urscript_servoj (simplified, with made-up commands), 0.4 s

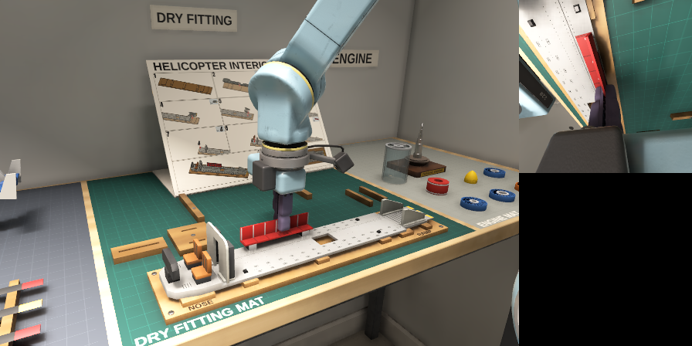R joints 28 23 42 130 -38 41 -66, 428 42 47, 1 0 -100, 100 0 1, 1. Torso joints 430. Camera 15 300 287, 84 -44 -32, -47 -88 1
servoj([0.4939, 0.4096, 0.7369, 2.2630, -0.6623, 0.7144, -1.1590])
rq_move(251)
set_torso([0.430])

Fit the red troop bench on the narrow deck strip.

servoj([0.4881, 0.4126, 0.7312, 2.2656, -0.6669, 0.7084, -1.1507])
rq_move(255)
